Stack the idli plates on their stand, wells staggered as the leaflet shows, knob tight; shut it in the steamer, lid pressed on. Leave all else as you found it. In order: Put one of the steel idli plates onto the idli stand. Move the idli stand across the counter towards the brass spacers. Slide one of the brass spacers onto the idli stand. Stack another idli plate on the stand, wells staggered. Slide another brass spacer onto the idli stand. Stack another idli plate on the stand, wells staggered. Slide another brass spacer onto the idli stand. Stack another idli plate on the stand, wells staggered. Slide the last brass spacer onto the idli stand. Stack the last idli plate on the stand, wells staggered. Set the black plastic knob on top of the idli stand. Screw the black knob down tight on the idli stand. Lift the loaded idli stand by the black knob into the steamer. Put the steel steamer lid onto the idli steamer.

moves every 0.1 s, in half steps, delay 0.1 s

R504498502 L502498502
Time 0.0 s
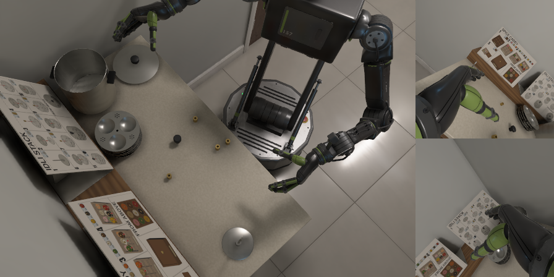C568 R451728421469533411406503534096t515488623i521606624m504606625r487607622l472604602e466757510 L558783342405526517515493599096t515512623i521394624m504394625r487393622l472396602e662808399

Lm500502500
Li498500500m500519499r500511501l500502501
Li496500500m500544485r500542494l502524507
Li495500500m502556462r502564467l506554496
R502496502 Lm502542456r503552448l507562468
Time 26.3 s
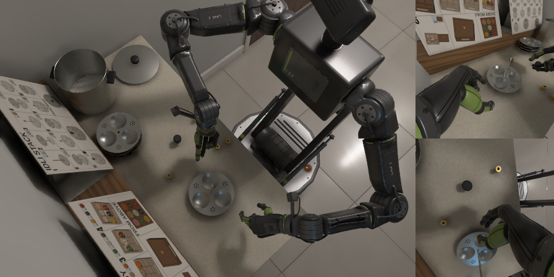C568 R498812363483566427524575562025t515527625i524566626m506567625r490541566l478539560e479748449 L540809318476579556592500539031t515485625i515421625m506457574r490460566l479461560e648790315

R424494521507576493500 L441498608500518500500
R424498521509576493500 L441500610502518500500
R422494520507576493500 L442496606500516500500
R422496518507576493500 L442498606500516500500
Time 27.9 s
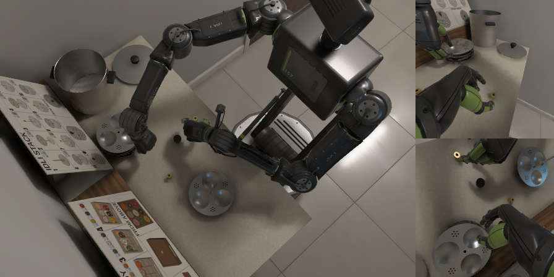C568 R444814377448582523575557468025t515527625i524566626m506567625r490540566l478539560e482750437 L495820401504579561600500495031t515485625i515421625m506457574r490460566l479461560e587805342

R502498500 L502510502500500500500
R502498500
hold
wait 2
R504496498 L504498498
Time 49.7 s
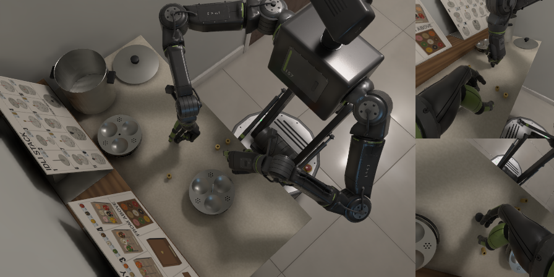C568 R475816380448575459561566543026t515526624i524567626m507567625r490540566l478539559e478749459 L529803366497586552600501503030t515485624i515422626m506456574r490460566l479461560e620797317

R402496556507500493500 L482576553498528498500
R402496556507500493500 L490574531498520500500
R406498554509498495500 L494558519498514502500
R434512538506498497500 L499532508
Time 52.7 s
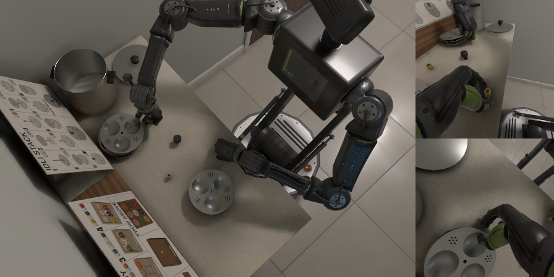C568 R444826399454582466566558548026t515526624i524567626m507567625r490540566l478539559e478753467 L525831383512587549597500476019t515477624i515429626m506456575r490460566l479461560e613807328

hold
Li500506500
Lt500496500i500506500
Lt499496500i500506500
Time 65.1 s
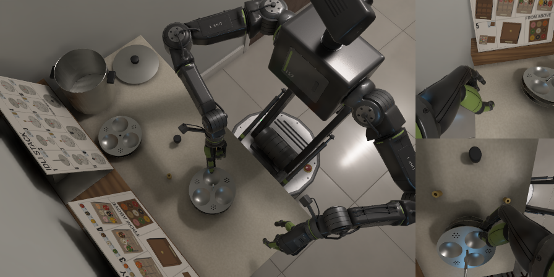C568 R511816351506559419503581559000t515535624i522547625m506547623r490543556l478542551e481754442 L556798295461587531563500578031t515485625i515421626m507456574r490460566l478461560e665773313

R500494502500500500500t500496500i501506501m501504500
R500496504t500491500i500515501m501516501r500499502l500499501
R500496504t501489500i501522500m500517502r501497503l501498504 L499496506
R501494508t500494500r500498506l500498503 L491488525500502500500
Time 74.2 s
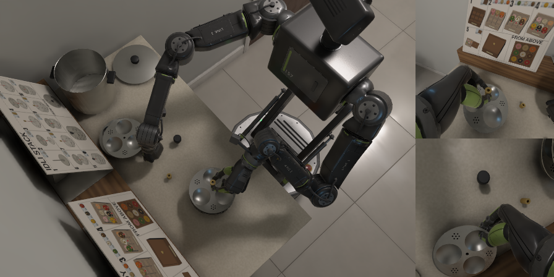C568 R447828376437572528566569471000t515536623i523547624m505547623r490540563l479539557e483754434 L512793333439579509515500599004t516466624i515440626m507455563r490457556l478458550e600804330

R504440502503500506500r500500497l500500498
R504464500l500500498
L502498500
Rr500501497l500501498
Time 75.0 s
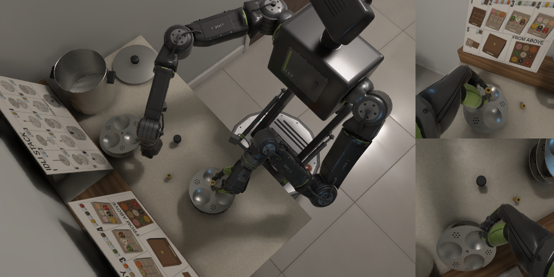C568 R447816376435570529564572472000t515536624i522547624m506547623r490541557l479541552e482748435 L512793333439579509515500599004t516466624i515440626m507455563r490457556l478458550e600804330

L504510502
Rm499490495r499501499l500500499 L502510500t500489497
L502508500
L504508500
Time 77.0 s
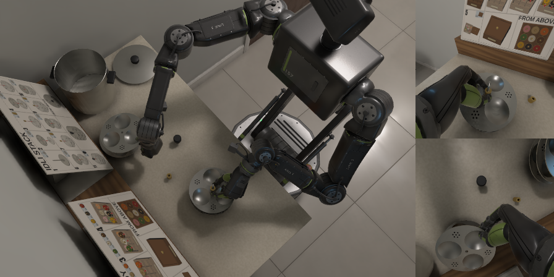C568 R447816376435570529564572472000t515536624i522547624m506546624r490542556l478542551e482748435 L512811333439579509515500599004t515467624i515440625m507455563r490457556l478458550e611810334

hold
R510468499502498504500t504526489i496486493m499492495r500501500 L502496500t501494498i501506498
R518436496503496508500t504524490 Lt500501500i500501500
R523406493505494511500t503523491i496487494m499493496 L506494499t500502500i500498500
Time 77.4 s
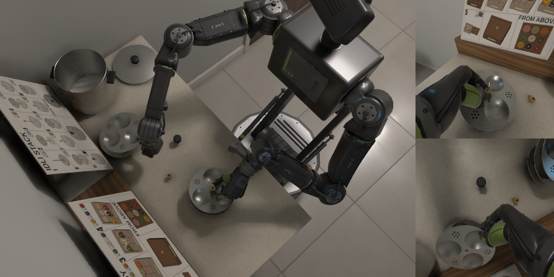C568 R448812376433568529563573474000t515536624i523546624m507546624r490543556l478542551e482747435 L512811333439579509515500599005t515467624i515439625m507455563r490457556l478458550e611810334

R529392490507492511500t503522491i496489495 L510492501t500504500i500496500
R539392487505490511500 L526482497t500510500i499489500m500500502r500501502l500501501
R548406484505488509500i496490495m498493496 L541464489t500516500i499483500m500502506r500503504l501502505
R568434478505480507500t503521491 L540434465i500487500m500501505r500501505l500501504e512474464
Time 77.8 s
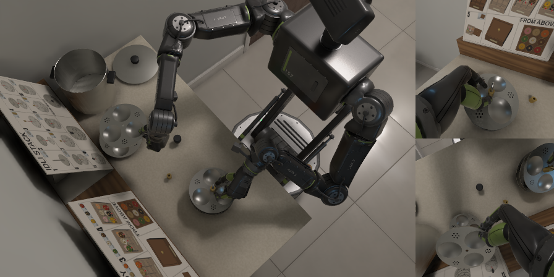C568 R455790373425561526558579481000t515535624i523546624m507547624r490543556l478542551e483735436 L516808332439579509515500599015t515474625i515432626m507455564r490458557l478459551e612810333

R589460469503472506500 L533414440m500502508r500501503l501502504e502460451
R602482463502468502500i501488495m501497498 L532426416m499500506r500500502l500501504e518460449
R608496461502466500500 L536452401m499500505r500500502l501501504e541466457
R610500460500464500500 L543476390r500500502l500499503e562470462
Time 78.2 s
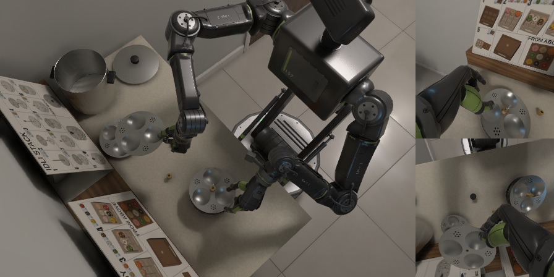C568 R475783366420559510559581495000t514534624i519545624m505546623r490543556l478542551e486728432 L523794318439579509515500599030t515485625i515422626m506457572r490459561l478461557e616803324

R610502460500464500500t504522492i499491496m499495498 L547490386m500500501r500500502l501500502
R606510461500464500500 L546496382r500500502
R600522462500464500500 L546496382r500500502
R596532464500464500500i501488494m500497498e530508450 L544498382r500500502
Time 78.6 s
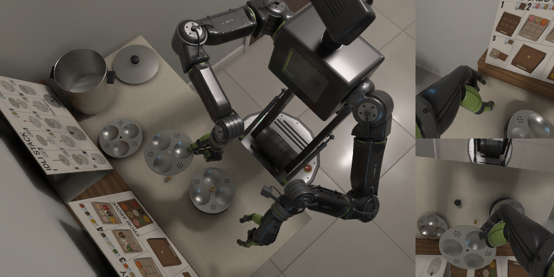C568 R499784356420558487557581511000t513534624i517546624m505545623r490543556l478542551e491727423 L533792292439579509515500599031t515485625i515422626m506457574r490459564l479461559e630797317

R592538465500466500500e534512448 L543498386
R590540463500466500500e536520447 L535496409r500501501
R586540463500466498500i498493497m500494497e538522449 L527496436498498502500
R571532471500472498500e531522460 L514496468
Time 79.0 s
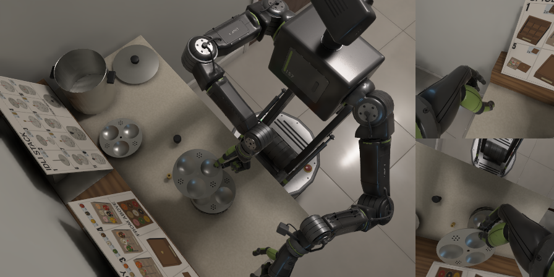C568 R520793346426558467552581526000t514535624i524544624m506547624r490543556l478542551e498730412 L542792269439579510515500599031t515485625i515422626m506457574r490460566l479461560e638791314

R550522482500480500500e521528471
R525510493500488500500
hold
R500498502498500500500 L498498504
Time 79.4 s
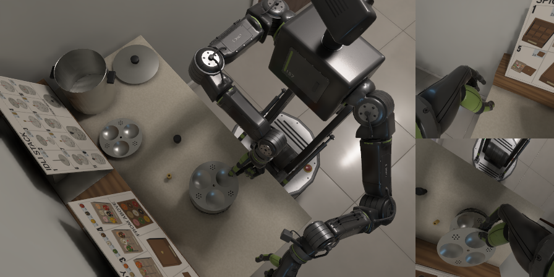C568 R529798342431559458549581533000t515535624i524545624m506548624r490543556l478542551e503735405 L543792266439579509515500599031t515485625i515422626m506457574r490460566l479461560e639791313

hold
hold
hold
hold
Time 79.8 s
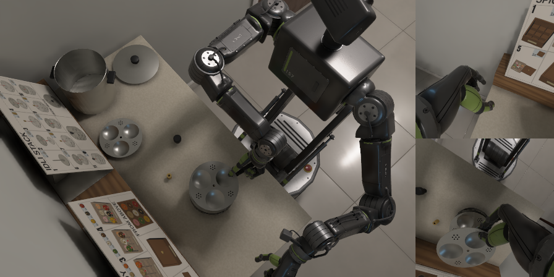C568 R529798342431559458549581533000t515535624i524545624m506548624r490543556l478542551e503735405 L542792266439579509515500599031t515485625i515422626m506457574r490460566l479461559e639791313

R498496504t504521492m499492496
R497496506 L499496506
hold
R498498504
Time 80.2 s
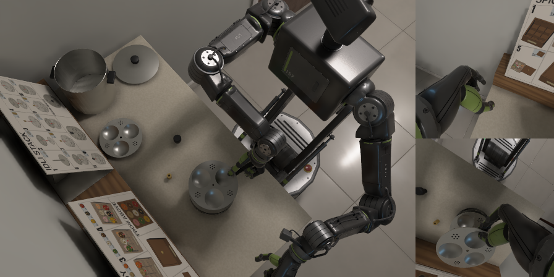C568 R529798342431559458549581533000t515535624i524546624m508547624r490543556l478542551e503735406 L542792266439579509515500599031t515485625i515422626m506457574r490460566l479461559e639791313

hold
hold
R503510506e498522498
R503522508e494542499
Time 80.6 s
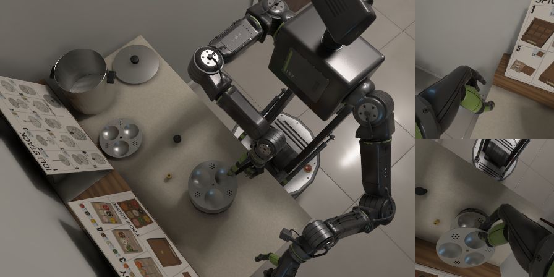C568 R529798342431559458549581533000t515535624i524546624m508547624r490543556l478542551e503735406 L542792267439579509515500599031t515485625i515422626m506457574r490460566l479461559e639791313

R503520508e498542496
R500512504e498530498
R500508504e502524496
R502508502e498522500
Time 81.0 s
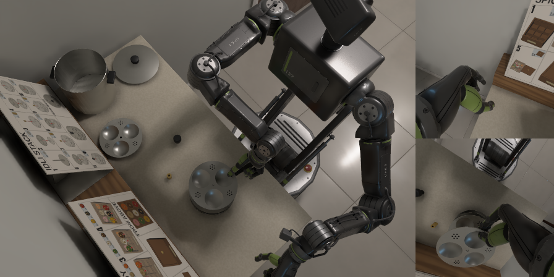C568 R529802343431559458549581533000t516535624i524546624m508547624r490543556l478542551e502743406 L542792267439579509515500599031t515485625i515422626m506457574r490460566l479461559e639791313

R502512504e500528498
R500510504e498520500
R500506504e502512498
R500500502t505522491i496492496m497492495
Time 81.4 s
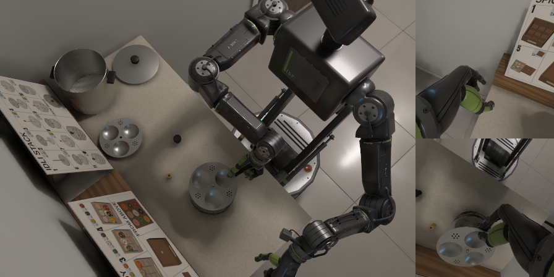C568 R529805343431559458549581532000t515535624i524546624m508547624r490543556l478542551e501748406 L542792267439579509515500599031t515485625i515422626m506457574r490460566l479461559e639791314

hold
Rm499493496
R500502502i496490495m502498499
R502524500497504494500
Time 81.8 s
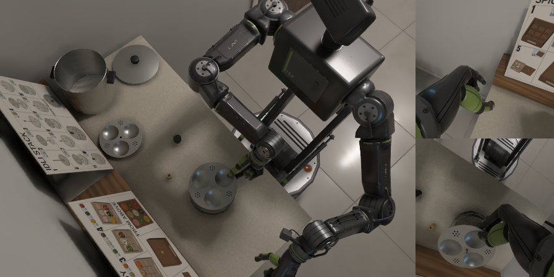C568 R529805343431559458549581532000t516535624i524547624m505546623r490543556l478542551e501748406 L542792267439579509515500599031t515485625i515422626m506457574r490460566l479461559e639791313

R504546500495508489500t503521492m500495498
R502534500i494491496m500493496
R502510502498502498500
hold
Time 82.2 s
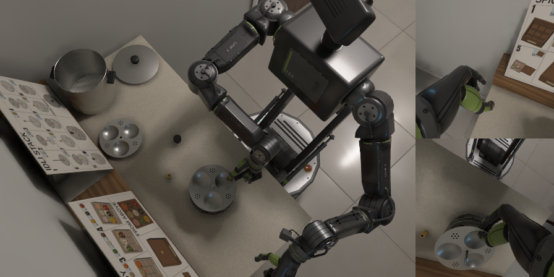C568 R529812342432561459554579529000t516536624i524547625m506547624r490543556l478542551e501753406 L542792267439579509515500599031t515485625i515422626m506457574r490460566l479461559e639791313

R502496504500500500500t503520492i497487494m499494497
hold
R500498504t502516494i498489495m499496498
R500498504t501505499i498497499m500498499
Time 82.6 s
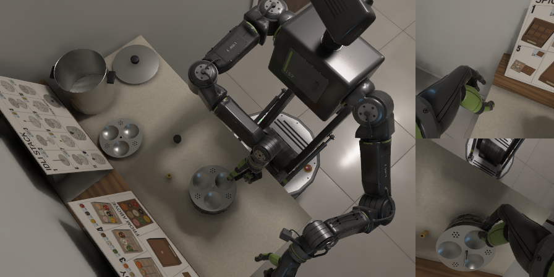C568 R530812342432562459555579529000t516536624i523547625m506547624r490543556l478542551e501753406 L542792267439579509515500599031t515485625i515422626m506457574r490460566l479461559e639791313

R500496504t500499500i499501500m500501500
Rt501497500i501506501m501504500
R500494502t500496499i500507501m501506500
Rt500492500i501517501m501515501r500498503l501499504
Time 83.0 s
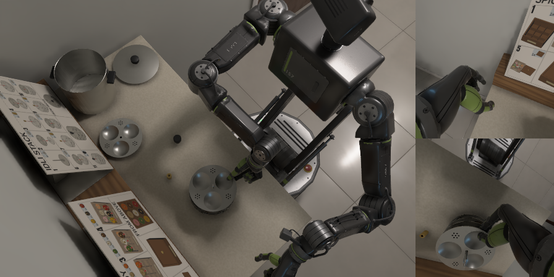C568 R530812342432562459554579529001t516532624i520548625m506549624r490543556l478542551e501753406 L542792267439579509515500599031t515485625i515422626m506457574r490460566l479461559e639791313

R502494504t500492500i502519500r500499503l500499503
R505492507t500497500i503514500m500510501r500498506l501498506
R509490509t500503500i502505499r500499504l500499503
R513486510i501499500
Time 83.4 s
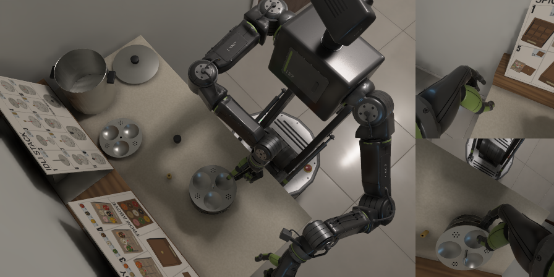C568 R530811343432561459554579529024t516526624i523566626m507563625r490541561l478540555e501752406 L542792267439579509515500599031t515485625i515422626m506457574r490460566l479461559e639791313

R520482514r500500502l500500502
R524478517r500500502
R521476522r500500502 L497496506498502498500
R478474535503500496500r500500502l501500502 L483488524491512493500
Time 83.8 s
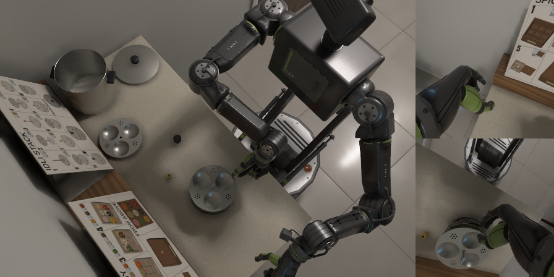C568 R535807345432561459554579529019t516529624i523564625m507563625r490541564l478539558e502751406 L542792267439579509515500599031t515485625i515422626m506457574r490460566l479461559e639791313

R432476551505498491500r500500502 L464478549480522488500
R403484560507496489500 L441482580470530482500
R397494565507496491500r500499501 L427490599463538478500
R397496563507498491500 L422496606461542477500e445496497
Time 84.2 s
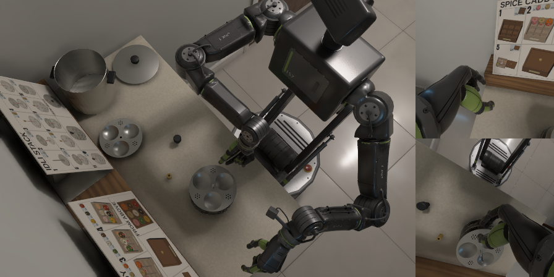C568 R519803356437567460558575533019t516529624i523564625m507563625r490541566l479539559e491749418 L533789279449586505534515593031t515485625i515422626m506457574r490460566l479461559e634790312

R401496562507498491500 L424498606461542477500e435492498
R401498562507496491500 L426498606461540477500e426492501
R401498562507496491500 L424496608461542479500e418490506
R399498563507498491500 L422496608461542479500e413486511
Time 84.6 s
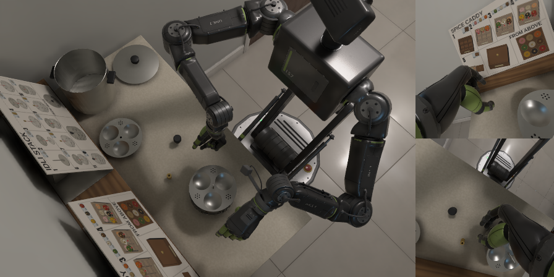C568 R497803369443572462562569538019t516529624i523564625m507563625r490540566l479539559e481749440 L517789301465593491564531570031t515485625i515422626m506457574r490460566l479461559e619789312

R399496561507498491500 L424498608461540477500
R399498561507496491500 L424498608461540477500
R399496561507496491500 L424498608463542478500
R401498560507498493500 L426500608463542478500
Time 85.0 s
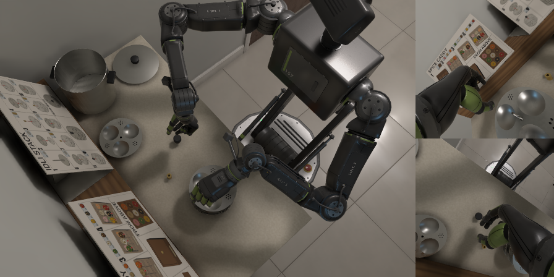C568 R474803383449578464565563543019t516529624i523564625m507563625r490540566l479539559e478749458 L500789324476593471587534536031t515485625i515422626m506457574r490460566l479461559e599785315

R405500560507498493500 L430502605461542479500e410462539
R414516553507496493500 L435512598463540478500e418462542
R427536545505496493500 L442526588465538480500
R446564533505498495500 L454556570470534484500
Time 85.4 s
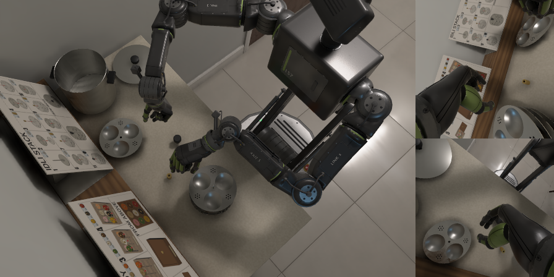C568 R453806395455583467567556548019t516529624i523564625m507563625r490540566l479539559e478749467 L484791346480585451598522499031t515485625i515422626m506457574r490460566l479461559e579777324

R461582525504498498500 L468586552474530485500
R476578515504498498500 L479608539476526485500
R487558510 L484614532478524487500
R497530504 L489594524483520492500e493524527
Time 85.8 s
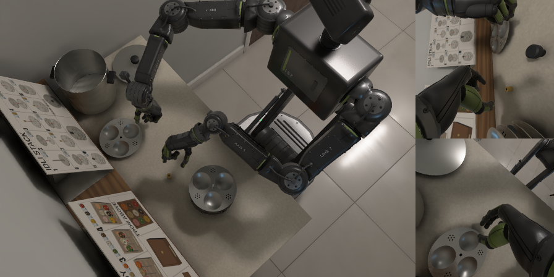C568 R445823400458585469569553550019t516529624i523564625m507563625r490540566l479539559e478756467 L476811357479576438597506475031t515485625i515422626m506457574r490460566l479461559e572780333

L494568517489516495500e496514517
L499536508496508497500
hold
hold
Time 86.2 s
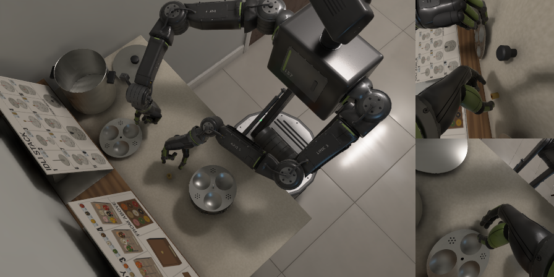C568 R444826400458585469568553550019t516529624i523564625m507563625r490540566l479539559e478757466 L474823360476572435594500466031t515485625i515422626m506457574r490460566l479461559e571783338

hold
hold
L504498500
R506496497 L506498497
R505496495 L505498495
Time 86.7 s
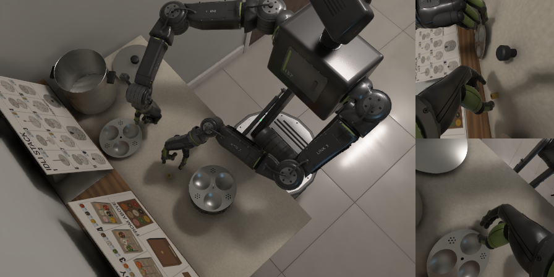C568 R444826400457585469569553550019t516529624i523564625m507563625r490540566l479539559e478757466 L474823360476572435594500466031t515485625i515422626m506457574r490460566l479461559e571784338

hold
hold
hold
R500506500 L496510486t500495500i500505500
R496514497 L490524471
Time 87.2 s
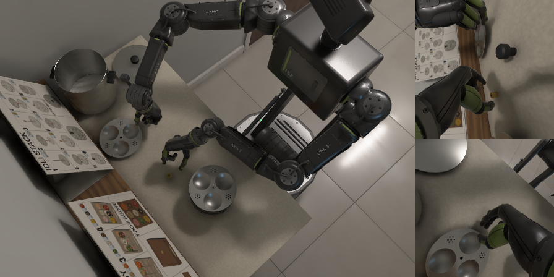C568 R445825399458585469568553550019t516529624i523564625m507563625r490540566l479539559e478757466 L475823359476572435594500466031t515485625i515422626m506457574r490460566l479461559e571784337

R495518495 L490530467t500495500i500505500
R495516495 L493526473t500499500i500501500
R495510495 L498518482t500492499i500509499l500500499
R493504493 L501510490t500497500i500502500l500499500
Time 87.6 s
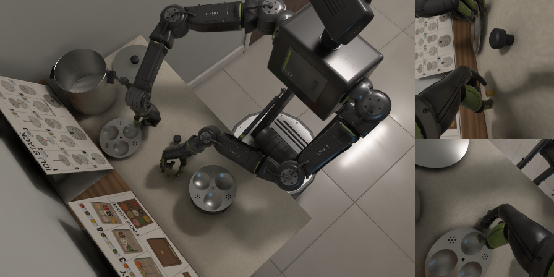C568 R443830398458585469569553550019t516529624i523564625m507563625r490540566l479539559e478759464 L472829353477572435594500466023t515480625i515427626m506457574r490460566l479461559e572785337

R491498491 L502502496t501490498i501511498m500500499r500500499l500500499
R489496489 L502498498t500501500i500498500m500500501r500500501l500500501
R489496489
R491496491 Lm500500501r500500501
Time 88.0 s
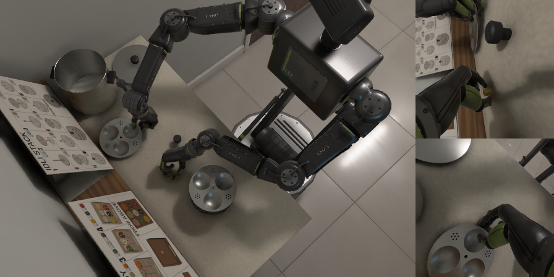C568 R440830397458585469569553550019t516529624i523564625m507563625r490540566l479539559e478760460 L472831352476572435594500466012t516473623i516434625m506457573r490460565l479461559e572786337

R493496493
R495496495 Li499499500
hold
hold
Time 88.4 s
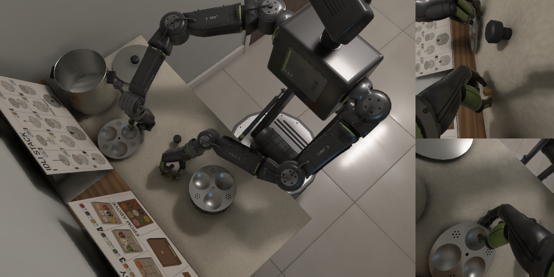C568 R438830395458585469569553550020t516529624i523564625m507564625r490540566l479539559e479760458 L471831352476572435594500466019t515477624i516430625m506457574r490460566l479461560e572786337

hold
Lt500495500i500504500
hold
Li500504500
Lt500496500i500505500
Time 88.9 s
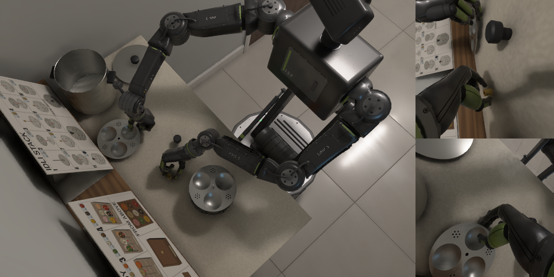C568 R438830395458585469569553550020t516529624i523564625m507564625r490540566l479539559e479760458 L471831352476572435594500466014t515474624i515432625m506457574r490460566l479461560e572786337

Lt500497500
Lt500497500i500505500
Lt500497500i501505500
Lt500497500i501505500
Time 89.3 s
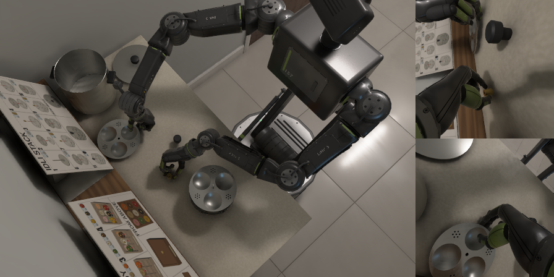C568 R438830395458585469569553550020t516529624i523564625m507564625r490540566l479539559e479760458 L471831352476572435594500466008t515470624i515437625m506457574r490460566l479461560e572786337

Lt500496500i501505500
Lt500498499i500503499
Lt500494498i500507497m500500498r500500498l500500498
Lt501490497i501511496m500500497r500500497l501500497
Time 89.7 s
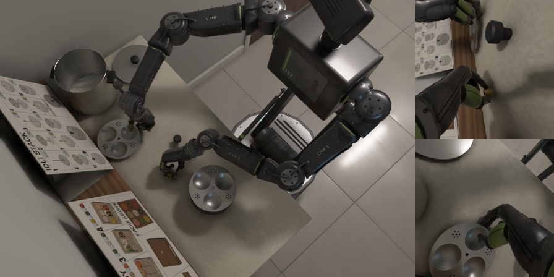C568 R438830395458585469569553550020t516529624i523564625m507564625r490540566l479539559e479760458 L471831352476572435594500466005t515469625i516439626m506457574r490460566l479461560e572786337

Lt501489497m500500497
Lt501488497m500500497r500500497l501499497
Lm500500497r500500497
Lm500500497r500500497l500500498
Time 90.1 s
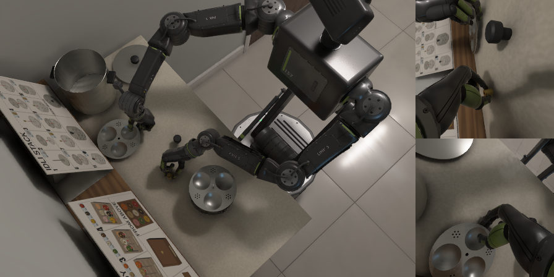C568 R438830395458585469569553550020t516529624i523564625m507564625r490540566l479539559e479760458 L471831352476572435594500466004t515468624i516441625m506456571r490460563l479461556e572786337

Lm500500497r500500497l500500498
hold
Lm500500497r500499497l500499498
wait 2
Rt499504500i501495500m500496500 L510470497m500500497r499499498l500499498
